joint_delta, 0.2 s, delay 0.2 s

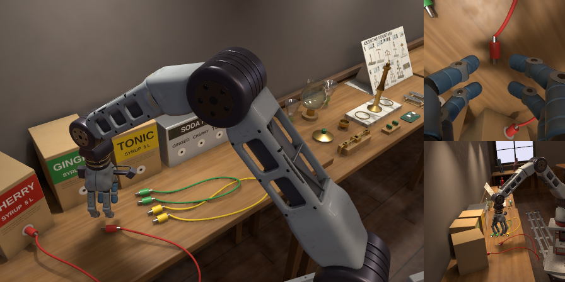R joints 44 34 91 2 52 -119, 730 -426 983, 6 -3 -100, 28 96 -1, 32, tips 18 -24 146, 18 24 147, -18 24 146, -18 -24 146. Torso joints 405. Base. Camera 659 304 1682, -24 -77 -58, -95 30 0

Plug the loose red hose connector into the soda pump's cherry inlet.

R504524531494466497499t500500500i500500500m500500500r500500500
